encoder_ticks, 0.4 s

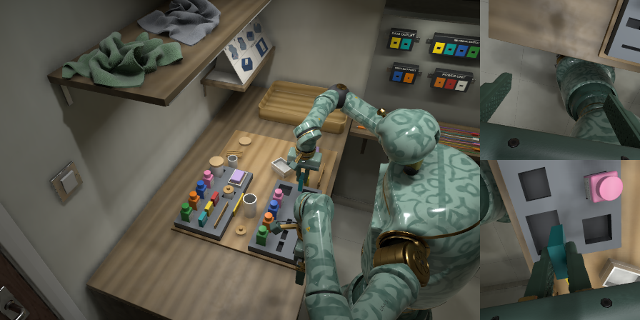R joints 112 34 -88 120 -117 115 -43, 416 -113 152, 0 -2 -100, 100 2 0, 15. L joints 145 70 -101 139 164 -122 112, 318 266 230, 0 0 -100, 0 -100 0, 110. Torso joints 237. Base. Camera 267 797 1058, 29 -68 -67, -93 -37 -3
3323,2440,1049,3412,715,3352,1554,15,3698,2839,904,3632,3912,665,3328,110,237,0,0,2048

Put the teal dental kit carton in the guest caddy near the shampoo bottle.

3312,2203,1055,3251,707,3339,1644,13,3698,2840,905,3632,3912,665,3326,110,237,0,0,2048
